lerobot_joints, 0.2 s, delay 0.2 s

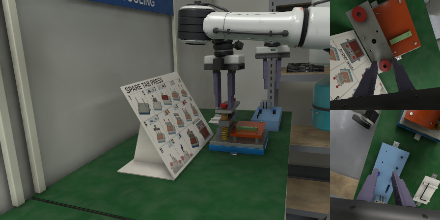R joints 100 71 -90 124 -82 96 -61, 360 -301 177, 0 0 -100, 91 42 0, 34. L joints 96 19 -90 99 96 -91 166, 419 31 162, 0 0 -100, -100 8 0, 37. Torso joints 336. Base. Camera -11 934 370, 59 -78 -22, -80 -60 -6
{"right_j1.pos": 100.5, "right_j2.pos": 71.3, "right_j3.pos": -90.5, "right_j4.pos": 124.4, "right_j5.pos": -81.8, "right_j6.pos": 95.9, "right_j7.pos": -61.1, "right_grip.pos": 27, "left_j1.pos": 96.4, "left_j2.pos": 19.0, "left_j3.pos": -90.2, "left_j4.pos": 99.2, "left_j5.pos": 96.2, "left_j6.pos": -90.7, "left_j7.pos": 165.9, "left_grip.pos": 29, "t1.pos": 336.3, "forward.pos": 0.0, "left.pos": 0.0, "turn_left.pos": 0.0}

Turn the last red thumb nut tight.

{"right_j1.pos": 100.5, "right_j2.pos": 71.3, "right_j3.pos": -90.5, "right_j4.pos": 124.4, "right_j5.pos": -81.8, "right_j6.pos": 95.9, "right_j7.pos": -61.1, "right_grip.pos": 27, "left_j1.pos": 96.3, "left_j2.pos": 19.0, "left_j3.pos": -90.1, "left_j4.pos": 99.2, "left_j5.pos": 96.1, "left_j6.pos": -90.8, "left_j7.pos": 163.8, "left_grip.pos": 0, "t1.pos": 336.3, "forward.pos": 0.0, "left.pos": -0.1, "turn_left.pos": 0.0}
